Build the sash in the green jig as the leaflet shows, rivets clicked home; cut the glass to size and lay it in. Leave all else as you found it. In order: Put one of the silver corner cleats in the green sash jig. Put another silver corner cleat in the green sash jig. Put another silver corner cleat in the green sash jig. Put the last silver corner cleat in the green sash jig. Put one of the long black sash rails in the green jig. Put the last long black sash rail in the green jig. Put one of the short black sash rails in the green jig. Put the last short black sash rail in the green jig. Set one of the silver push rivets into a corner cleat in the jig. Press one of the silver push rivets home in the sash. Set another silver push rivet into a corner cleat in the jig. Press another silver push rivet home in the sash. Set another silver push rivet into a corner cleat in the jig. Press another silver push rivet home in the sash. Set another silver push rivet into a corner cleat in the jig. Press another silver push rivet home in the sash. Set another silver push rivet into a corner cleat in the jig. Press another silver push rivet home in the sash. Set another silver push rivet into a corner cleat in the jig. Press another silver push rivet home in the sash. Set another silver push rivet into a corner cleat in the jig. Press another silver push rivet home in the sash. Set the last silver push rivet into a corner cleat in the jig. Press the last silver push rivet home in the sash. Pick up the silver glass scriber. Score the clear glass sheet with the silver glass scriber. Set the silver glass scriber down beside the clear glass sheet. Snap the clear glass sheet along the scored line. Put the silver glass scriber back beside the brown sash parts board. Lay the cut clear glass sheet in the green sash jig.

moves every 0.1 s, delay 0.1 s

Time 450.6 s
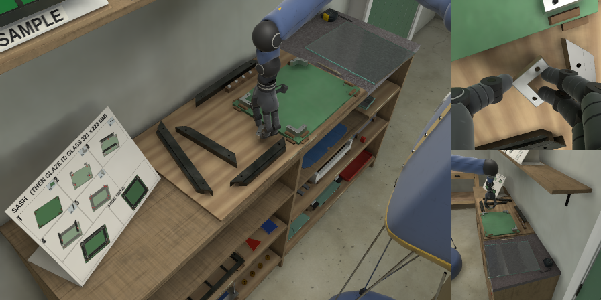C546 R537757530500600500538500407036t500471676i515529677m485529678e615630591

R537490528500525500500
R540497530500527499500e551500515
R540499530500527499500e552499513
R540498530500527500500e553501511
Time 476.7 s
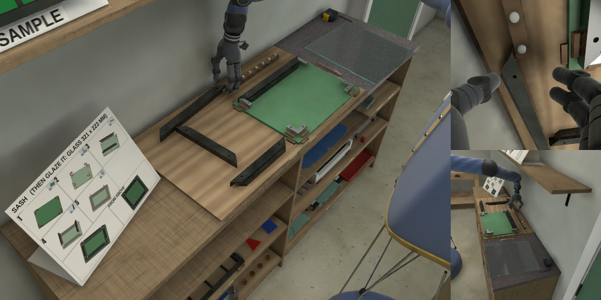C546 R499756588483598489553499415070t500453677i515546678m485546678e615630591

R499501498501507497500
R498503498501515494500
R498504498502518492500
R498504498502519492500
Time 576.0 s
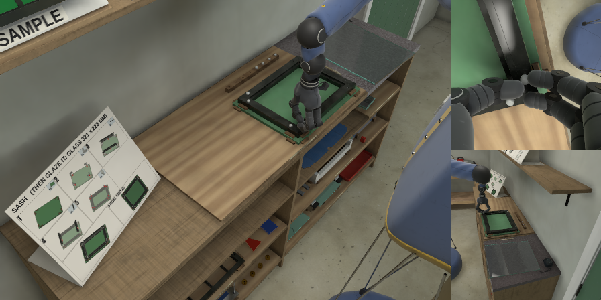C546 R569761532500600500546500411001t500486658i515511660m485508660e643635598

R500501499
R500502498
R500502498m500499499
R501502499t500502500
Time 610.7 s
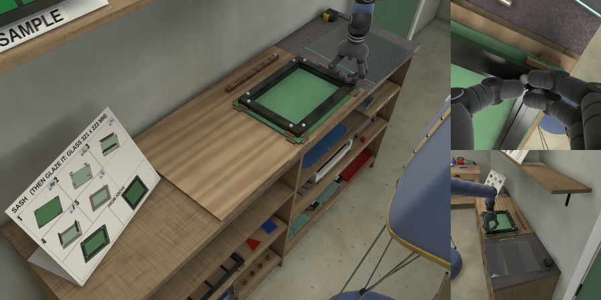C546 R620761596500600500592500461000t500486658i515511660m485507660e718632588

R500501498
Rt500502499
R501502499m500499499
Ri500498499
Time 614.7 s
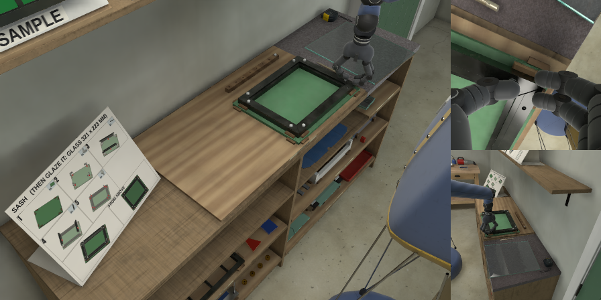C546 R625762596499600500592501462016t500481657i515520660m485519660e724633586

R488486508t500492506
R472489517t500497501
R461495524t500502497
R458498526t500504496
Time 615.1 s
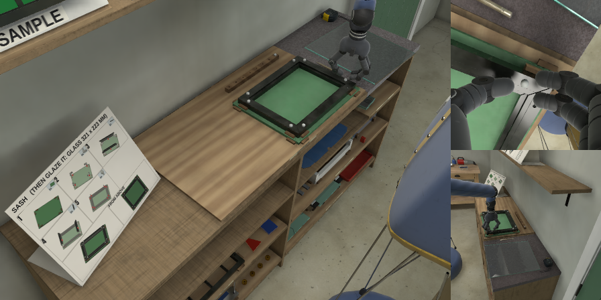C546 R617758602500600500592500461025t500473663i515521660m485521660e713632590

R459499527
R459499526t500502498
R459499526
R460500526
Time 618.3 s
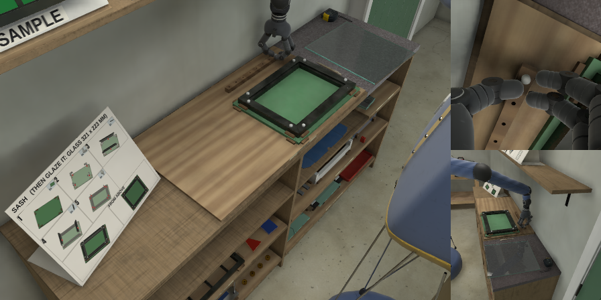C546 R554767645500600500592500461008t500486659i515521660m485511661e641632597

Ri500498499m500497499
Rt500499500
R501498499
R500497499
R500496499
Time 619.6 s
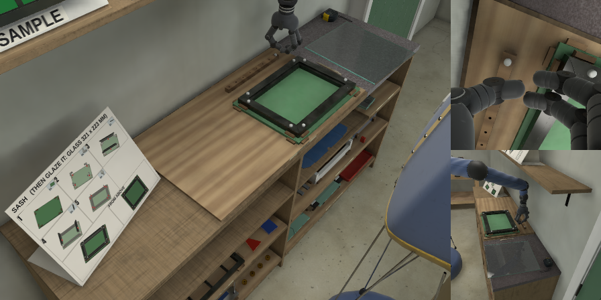C546 R562755638499600501588501453001t500488658i515517660m485507660e656626599

R539498462499512500500i500496500e541502499
R526499474499508500500i500496500
Ri500496500
Ri500496500
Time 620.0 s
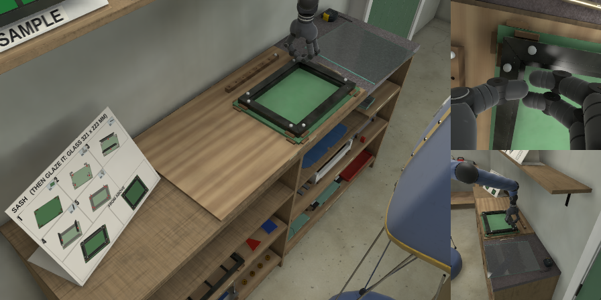C546 R577755623499600501580501440000t500492658i515512660m485506660e674626599

R499500499i500496500
Ri500501500m500499500
Ri500501500
R500495499e496496501
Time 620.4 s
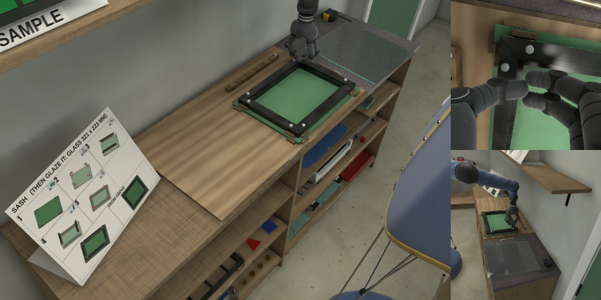C546 R577756624500600500580500440000t500492658i515509660m485506660e674626599

R498487501500499500500t500497500i500503500m500504500e494491500
R492482506500497500500t500490501i500508501m500510500e489492500
R480494517500494500500t500487500i500510500m500514500
R469507528500491500500t500489500i500508500
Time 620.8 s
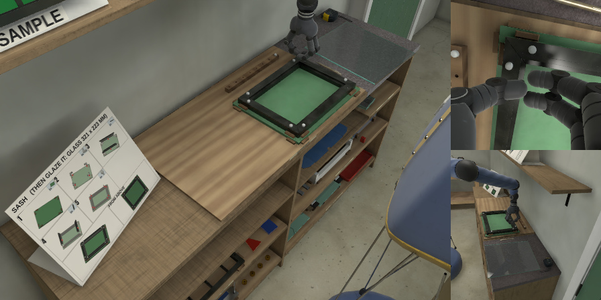C546 R576752625500600500581500442001t500488659i515513660m485510660e672623599

R464516532500489500500
R465516532501489500500t500498500
R470515527501490500500
R477514521501492501500
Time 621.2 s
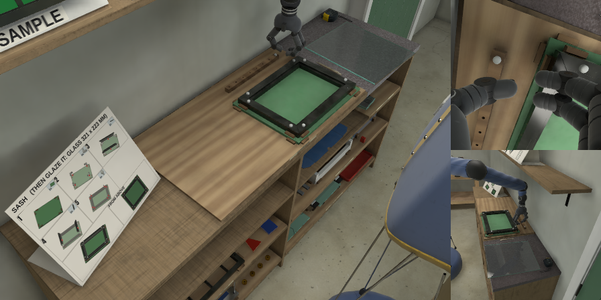C546 R560758641500600499590499456021t500477659i515520660m485521660e647627598

R488514511502496501500
R497514503e487511498
R501512499e491508499
R501508498
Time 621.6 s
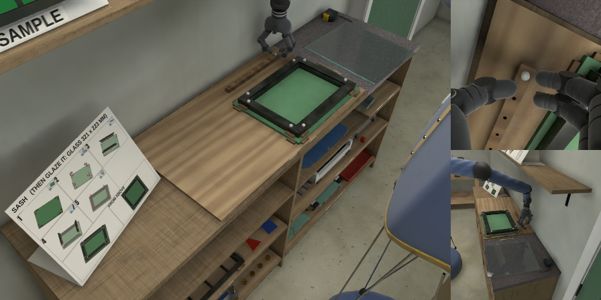C546 R555765646500600500592500461021t500478659i515521660m485521660e641630597

R501504498
hold
R501499499500500500500
hold
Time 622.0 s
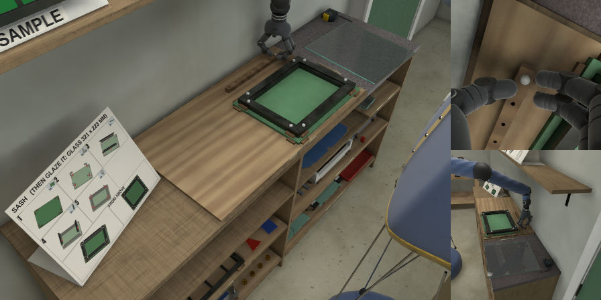C546 R555767645500600500592500461020t500478658i515521660m485521660e640630597

hold
hold
Rt500499501
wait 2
R501498500
hold
R500499500
hold
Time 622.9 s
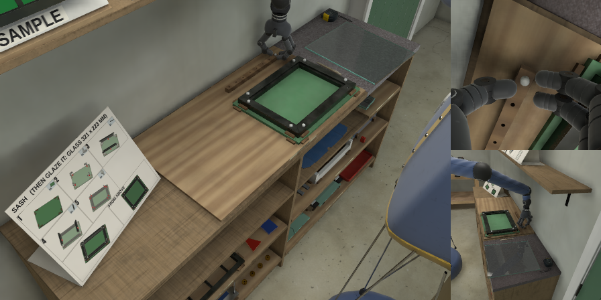C546 R555767646500600500592500461021t500478658i515521660m485521660e640630597

hold
hold
R500498498
R500498497
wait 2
Rt500499501
hold
Rt500503501i500496500m500496500
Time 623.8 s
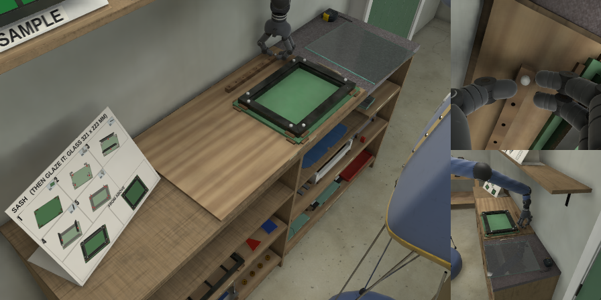C546 R555767646500600500592500461020t500478659i515521660m485521660e640630597

Rt500505500i500495500m500495500
Rm500495500
Rt500504500i500495500m500495500
Rt500503500i500495500m500495500
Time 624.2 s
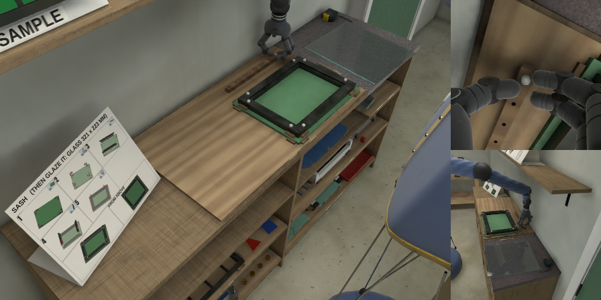C546 R555767646500600500592500461012t500482659i515516660m485516660e640630597

Rt500504500i500495500m500495500
Rt500504500i500495500m500495500
Rt500504500i500495500m500495500
Rt500500499i500499499m500500499
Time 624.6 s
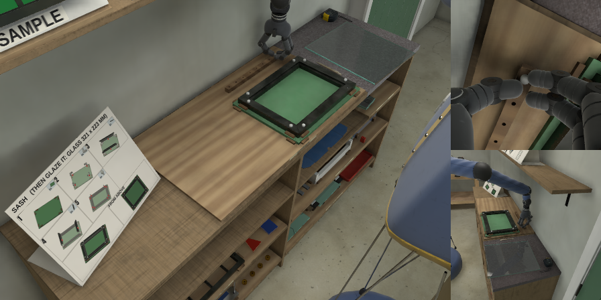C546 R555767646500600500592500461003t500485659i515511661m485509660e640630597

Rm500501499
hold
hold
hold
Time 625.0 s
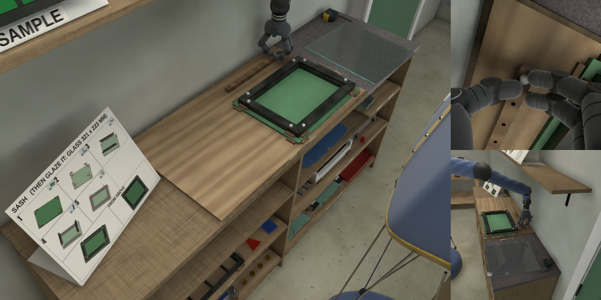C546 R555767646500600500592500461004t500484658i515511660m485510659e640630597

R500496499
R500494499
R501489498t500501500i500499500
R502482497
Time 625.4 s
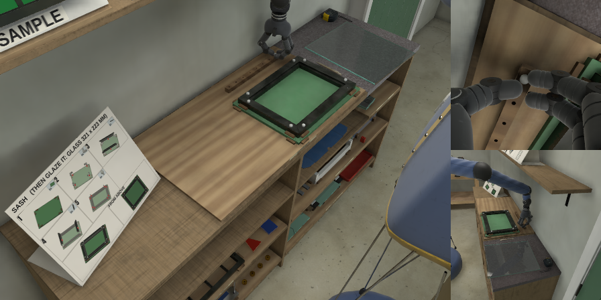C546 R555765646500600500592500461004t500484658i515511660m485510659e641629597

R506475493500501500500
R512472487500504500500t500501500m500499500
R524480476500508500500t500503501i500497501m500498501
R535492466500511500500t500505501i500496501m500496501
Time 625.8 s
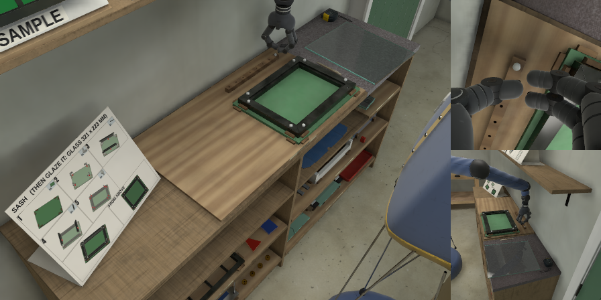C546 R561755640499600501589501455001t500486658i515510660m485509660e653625599

R540498462499512500500t500505500i500497500e545500502
R540498462499512500500t500501499i500499499m500499499
R539498462499512499500t500501499i500498499m500499499
R526499474499508499500
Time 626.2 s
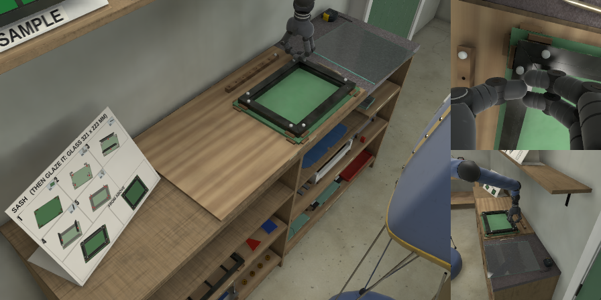C546 R578755624499600501580501440000t500490658i515507660m485507660e674625599

Rm500499500
hold
R500499499500500500500
R499491500t500499500i500501500m500501500
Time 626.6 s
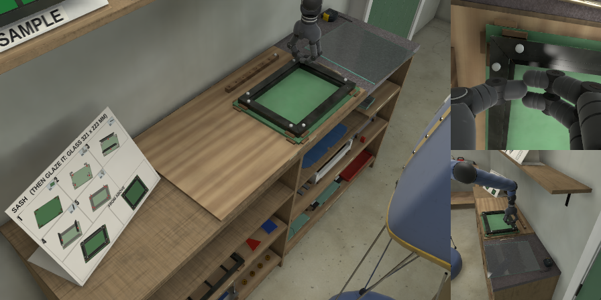C546 R580755621500600501578501438000t500490658i515506659m485506660e677625598

R496481503500498500500t500495501i500507501m500507501
R485485513500495500500t500490501i500512501m500512501
R471501525500491500500t500490500i500512500m500512500
R463513533500489499500i500508500e444503501
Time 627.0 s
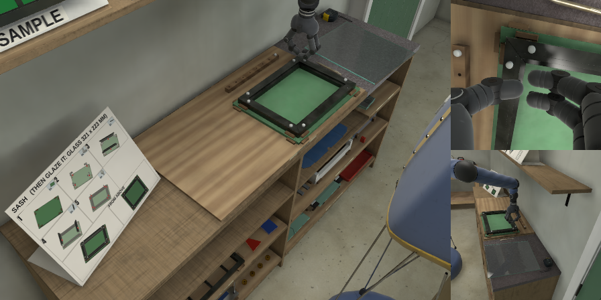C546 R575751626499600501581501442008t500483659i515514660m485514660e674624599

R461517535500488499500
R464515533501489500500
R469513529501490500500
R479513520501493500500
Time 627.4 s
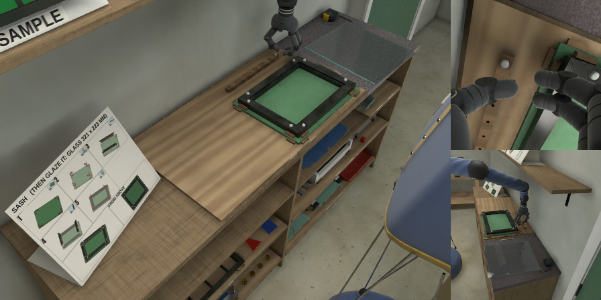C546 R559759642500600499590499457018t500479658i515519660m485520660e651626599

R490516508
R499516501502499501500
R501512499
R501506499
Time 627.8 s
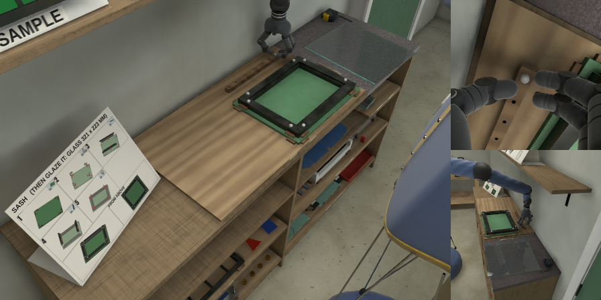C546 R555766646500600500592500461018t500479658i515519660m485520660e640631597

hold
hold
R500499498
hold
R500499498
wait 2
R500498497t500500501
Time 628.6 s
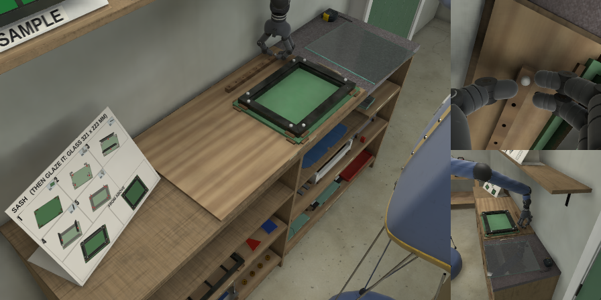C546 R555767646500600501592500461018t500479658i515519660m485520660e640631597

Ri500501501
R500498498
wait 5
Rt500505500i500495500m500495500
hold
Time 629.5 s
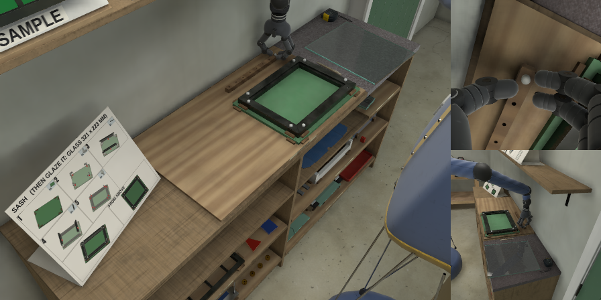C546 R554767646500600500592500461017t500480659i515519660m485519660e640631597

R501498499t500505500i500495500m500495500
Rt500504500i500495500m500495500
Ri500495500m500495500
Rt500503500i500495500m500495500
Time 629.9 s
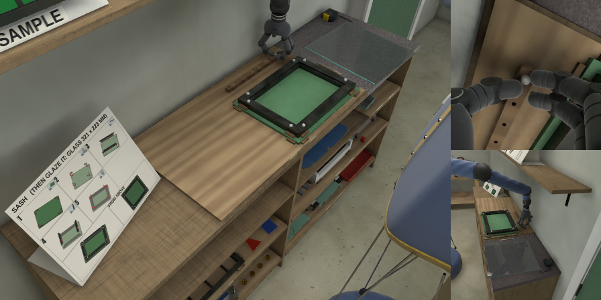C546 R554767646500600500592500461006t500485659i515513660m485513660e640631597

Rt500501500i500498500m500495500
Rt500500499i500499499m500500499
Rt500501499i500498499m500501500
Rt500501499
Rt500502499m500499500
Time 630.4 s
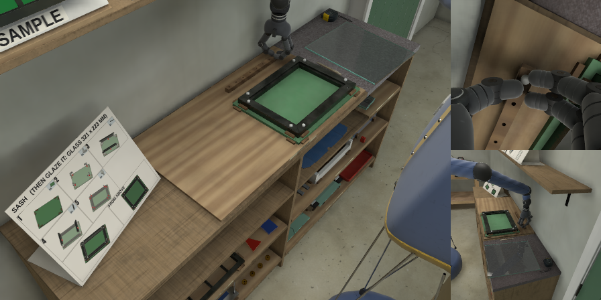C546 R555767646500600501592500461003t500485659i515512661m485509660e640631597

Rm500499500
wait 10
R500495499e493500500
R500491499e494497499
R500486498
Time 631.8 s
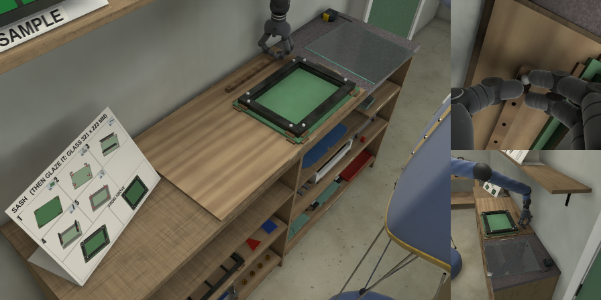C546 R554766646500600500592500461003t500486659i515512661m485509660e640629597

R502483497
R508476492500502500500
R516474484500505500500
R527482473499509500500
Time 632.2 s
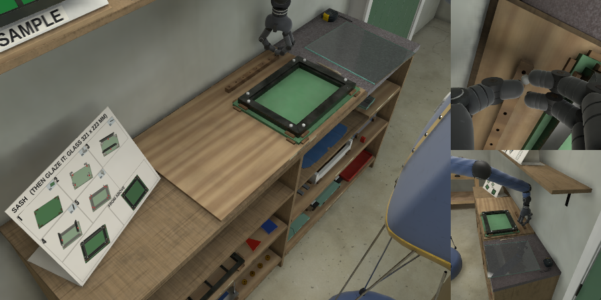C546 R556759645500600501592500460003t500486659i515512661m485509660e644626598

R536493466499511500500
R539498463500512500500i500497498e545501502
R539499462499512500500e542501500
R539499461499512500500
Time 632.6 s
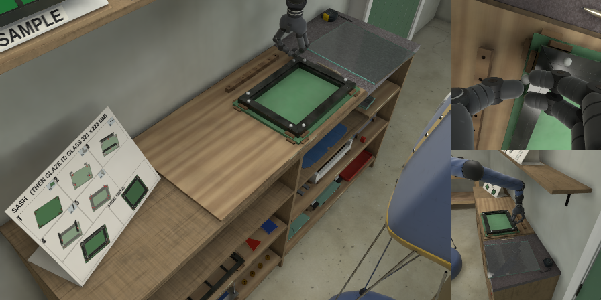C546 R572755629500600501583501444003t500486659i515512661m485509660e670624599

R538498462499512499500
R539498462499512499500
R539499462499513500500
R540499462499513500500
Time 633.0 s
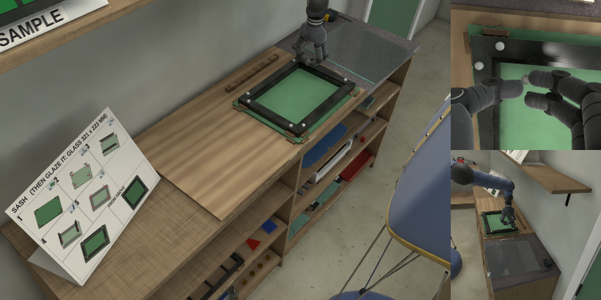C546 R589755613500600501571501430003t500486659i515512661m485509660e690627597

R540499462499512499500e539504492
R539499462499512499500e538504491
R537498463499512500500e538506488
R535499466499511500500e537507488
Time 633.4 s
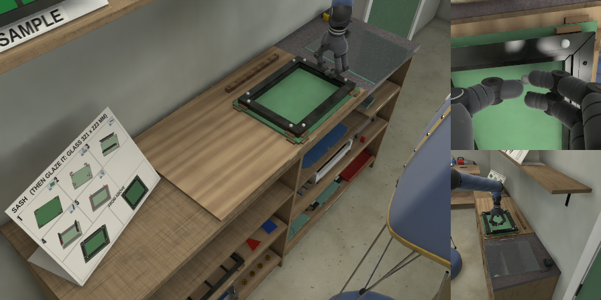C546 R604755598500600501559501419003t500486659i515512661m485509660e703628593

R531500471499509499500e531506489
R522504479498506499500e519505493
R511506488499503499500e508502498
R504504495
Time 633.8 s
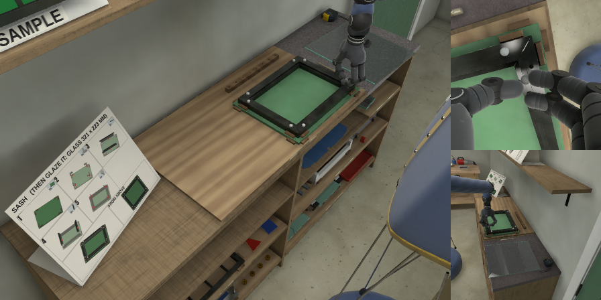C546 R617756585500600500546500411003t500486659i515512661m485509660e717631589

hold
R500498498499500500500
hold
hold
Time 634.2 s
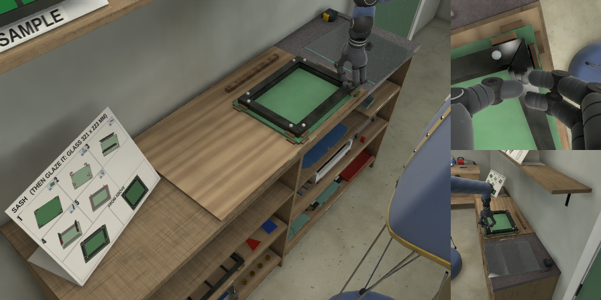C546 R618757585500600500546500411003t500486659i515512661m485509660e717631589

R502499501
R504500503
hold
R501500499
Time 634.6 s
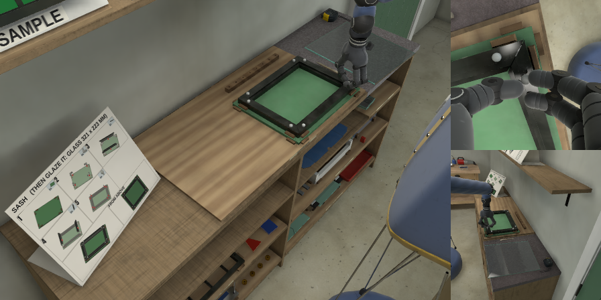C546 R619758586500600500546499411003t500486659i515512661m485509660e718631588

R500502499
R501503499
R501502499
R500502498
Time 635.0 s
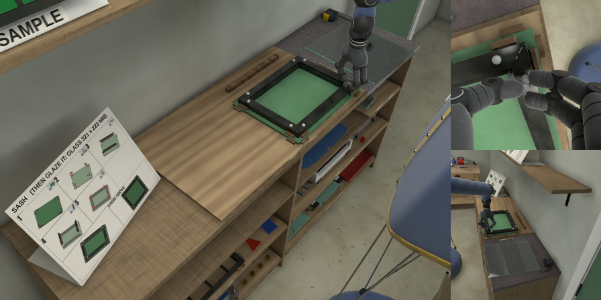C546 R619759586500600500546499411003t500486659i515512661m485509660e717631588

R500502498
R500501498
R500501499
R500501499
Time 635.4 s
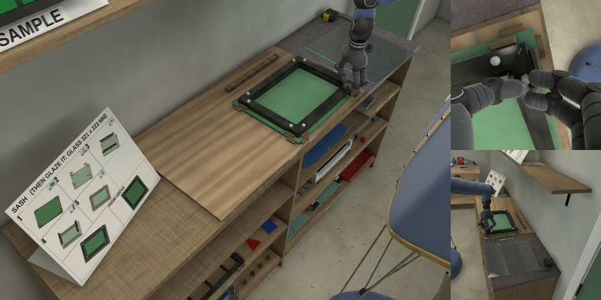C546 R619760586500600500546500411003t500485659i515512660m485509660e717632589

R501501498
R501500498
hold
hold
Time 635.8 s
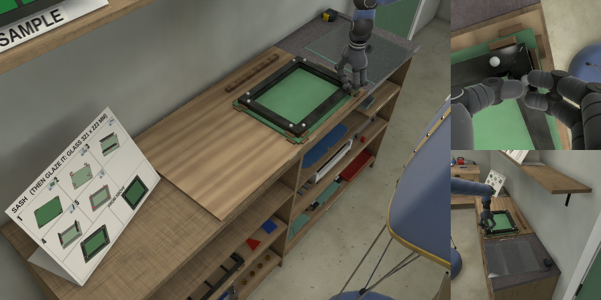C546 R619761586500600500546500411002t500486658i515511660m485509660e717632589

R500500498t500502500
R500501498i500497499
R501502499
R501502499
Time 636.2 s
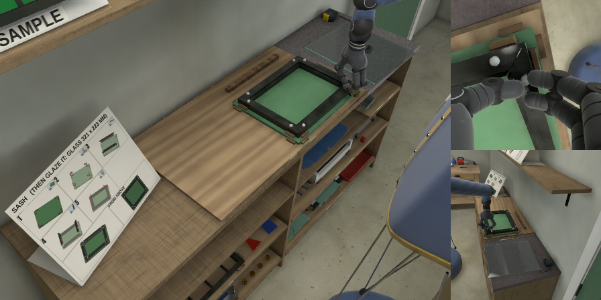C546 R619761586500600500546500411001t500486658i515511659m485509660e717632589

R501502498t500502499
R500501498
hold
hold
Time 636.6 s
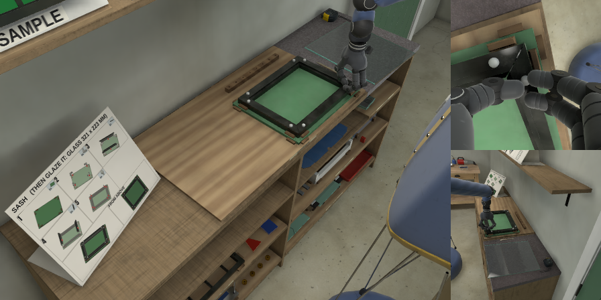C546 R619762586500600500546500411001t500487658i515511660m485509660e716632589

Rt500501500i500498500
Ri500499500
Rt500499500i500501500m500501500
Rt500498500i500502500m500503500
Rt500496500i500504500m500504500
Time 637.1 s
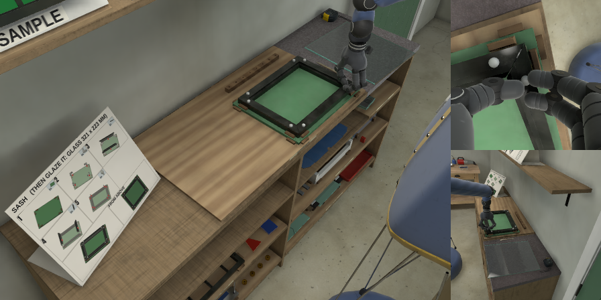C546 R619762586500600500546500411002t500486658i515512659m485509660e716632589

Rt500495500i500505500m500505500
R500498498t500493500i500507500m500508500
Rt500496500
Ri500503501
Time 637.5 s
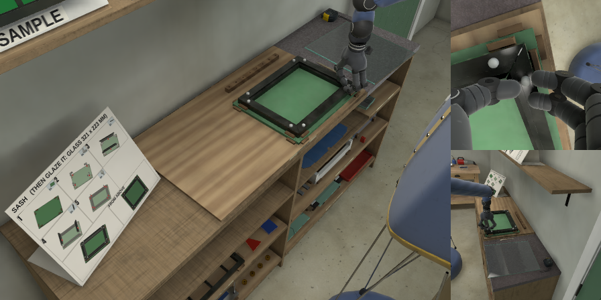C546 R619762586500600500546499411015t500480658i515518659m485516660e716632589

hold
R500498499
R500497499
R500495499
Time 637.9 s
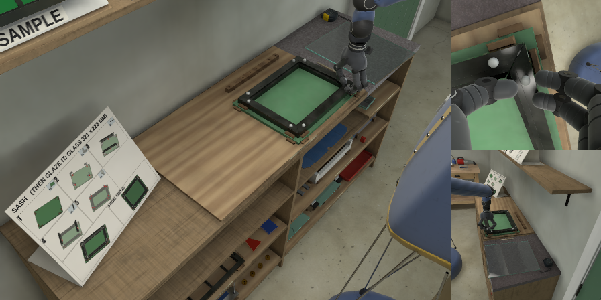C546 R619762586500600500546499411018t500479658i515520660m485519660e716632589

R501490498
R502487497
R507490493
R512495490
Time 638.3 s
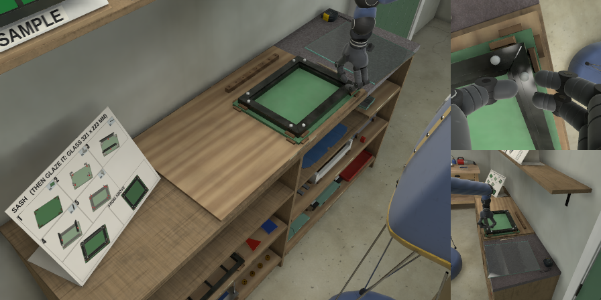C546 R619758585500600500546500411018t500479658i515520660m485519660e718632588

R511500491
R506503494
R502505496
R500506498
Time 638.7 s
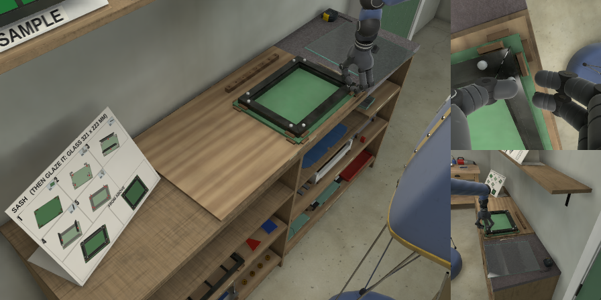C546 R623759582500600500546500411018t500479658i515520660m485519660e722632587

R500506499
R501507499t500499502
R501509498
R501510498500501500500t500498504
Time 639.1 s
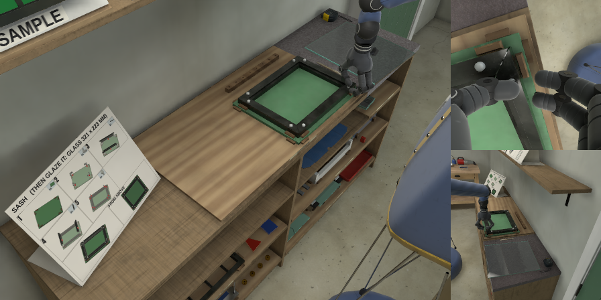C546 R623761582500600500546500411016t500481655i515520660m485519660e721633587

Rt500497505
hold
Rt500496507
Rt500495507
R502504498t500493507i500501499m500501500
